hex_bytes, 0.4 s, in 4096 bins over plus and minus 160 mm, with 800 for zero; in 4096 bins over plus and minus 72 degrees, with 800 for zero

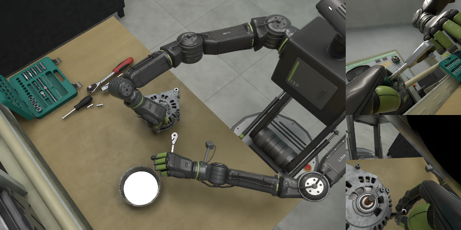R -69 1074 554, -2 100 -1, 96 2 -27, 3, tips 16 37 124, 24 55 125, 7 56 124, -10 43 57, -22 42 52. L -77 1063 388, -89 46 8, 45 89 -7, 0, tips 24 -67 106, 21 -45 62, 6 -40 64, -10 -39 62, -18 -34 50. Camera 1968, -1 88 47, 100 1 0

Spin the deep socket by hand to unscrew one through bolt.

8008017F97FE802AEED9C7F377881380F88E8148058768118067F88187FE7FA80C7FB802804800800800FFF800800800800800800800800800800800800800800800
